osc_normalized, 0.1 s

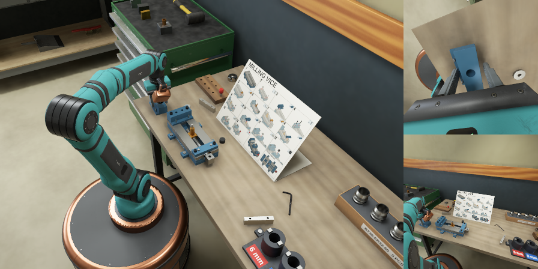R 311 217 851, 0 -1 -100, 100 -8 0, 56. Camera -142 -941 1842, 36 62 -70, 87 -50 1

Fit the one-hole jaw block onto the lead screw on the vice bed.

[0.000, 0.002, -0.005, 0.000, 0.000, 0.000, -0.01]
